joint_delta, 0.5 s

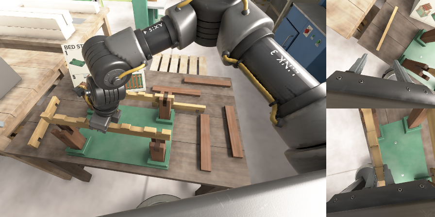R joints 104 -9 -103 101 -57 -2 -49, 419 145 242, 11 32 -94, 94 -33 0, 18. L joints 116 78 -115 110 -72 -7 -55, 478 535 256, 34 3 -94, 8 -100 0, 72. Torso joints 790. Base. Head -10 53. Camera 123 -12 697, 59 -11 -80, -17 -98 0

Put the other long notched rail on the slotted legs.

R480485484482510483481482 L500500500500500500499500 B500500500
